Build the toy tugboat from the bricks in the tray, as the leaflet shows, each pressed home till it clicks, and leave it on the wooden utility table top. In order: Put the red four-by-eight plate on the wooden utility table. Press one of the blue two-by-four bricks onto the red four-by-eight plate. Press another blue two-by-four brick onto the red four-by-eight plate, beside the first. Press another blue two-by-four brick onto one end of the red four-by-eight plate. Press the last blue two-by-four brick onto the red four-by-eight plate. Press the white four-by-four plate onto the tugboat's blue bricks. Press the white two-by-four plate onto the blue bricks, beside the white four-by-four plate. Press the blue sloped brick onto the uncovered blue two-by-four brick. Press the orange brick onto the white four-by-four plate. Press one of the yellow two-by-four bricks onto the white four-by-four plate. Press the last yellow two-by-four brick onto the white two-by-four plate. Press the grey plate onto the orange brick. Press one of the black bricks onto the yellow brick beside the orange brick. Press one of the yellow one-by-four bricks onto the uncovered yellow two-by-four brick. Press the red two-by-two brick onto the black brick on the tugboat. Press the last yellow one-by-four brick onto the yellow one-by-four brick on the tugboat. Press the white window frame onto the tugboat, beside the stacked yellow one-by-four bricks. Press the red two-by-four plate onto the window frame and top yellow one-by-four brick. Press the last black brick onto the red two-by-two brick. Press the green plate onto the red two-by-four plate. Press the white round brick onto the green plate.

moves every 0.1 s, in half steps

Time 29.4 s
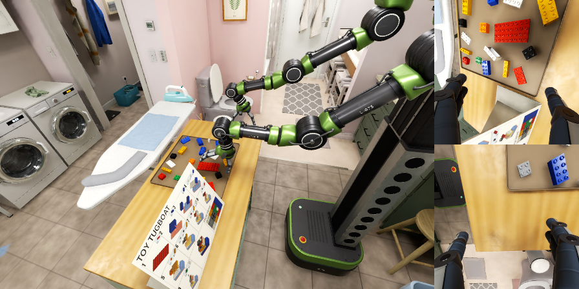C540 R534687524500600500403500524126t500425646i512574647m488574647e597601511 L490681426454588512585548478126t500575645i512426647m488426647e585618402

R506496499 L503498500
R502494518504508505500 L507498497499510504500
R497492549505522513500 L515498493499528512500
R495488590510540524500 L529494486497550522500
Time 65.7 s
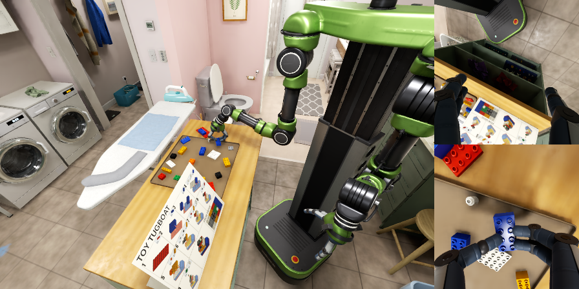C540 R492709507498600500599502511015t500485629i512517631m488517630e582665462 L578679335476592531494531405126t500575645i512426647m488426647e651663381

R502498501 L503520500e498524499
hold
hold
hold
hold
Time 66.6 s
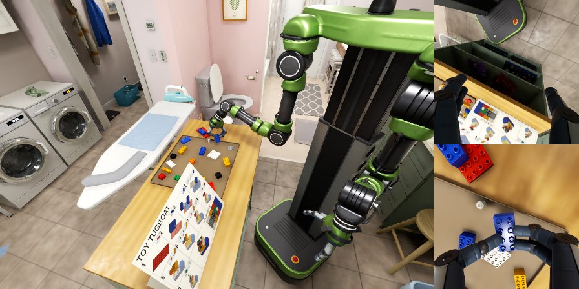C540 R489704512498600500598502520015t500485629i512517631m488517630e577668465 L578681335476592531494531405126t500575645i512426647m488426647e651666381

R445478611498464499500
R440490622500464500500
R439496624500464500500
R440498622500464500500
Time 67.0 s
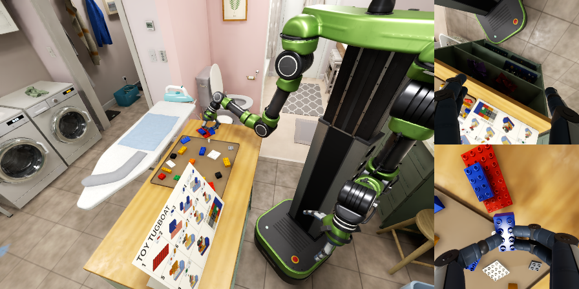C540 R479702532498600499592502539015t500485629i512517631m488517630e561665480 L577681335476592531494531405126t500575645i512426647m488426647e651666381

R441502617502464501500
R447510609502466501500
R459524581502470501500
R474536553502478501500
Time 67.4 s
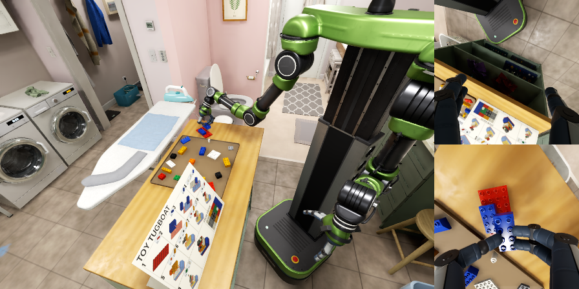C540 R471705548498600499583502556014t500485629i512516630m488517631e547656496 L577681335476592531494531405126t500575645i512426647m488426647e651666381

R488548523502486501500
R494550508
R498538499
R500524497
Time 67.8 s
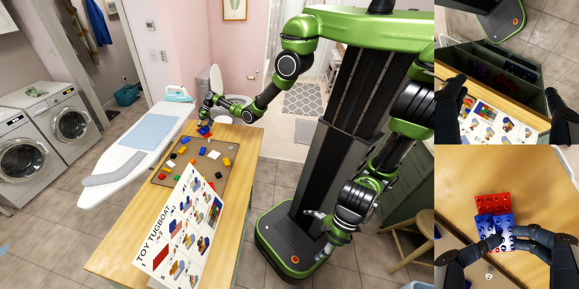C540 R469712550498600499581502559014t500485629i512516630m488517631e545654499 L578681335476592531494531405126t500575645i512426647m488426647e651666381

R501510498500500500500
hold
hold
R503498500
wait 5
R504496498
hold
hold
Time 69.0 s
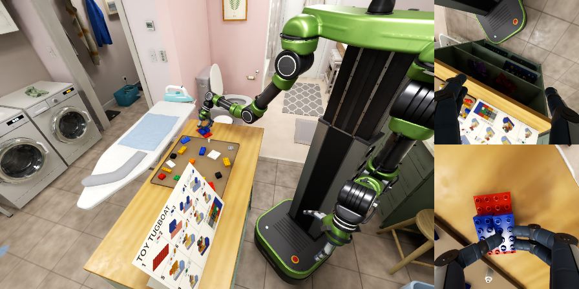C540 R469713550498600499581502559014t500485629i512516630m488517631e545654499 L578681335476592531494531405126t500575645i512426647m488426647e651666381

R503498500
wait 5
R501498498503504507500
R500500497504508512500
R500502497504510512500
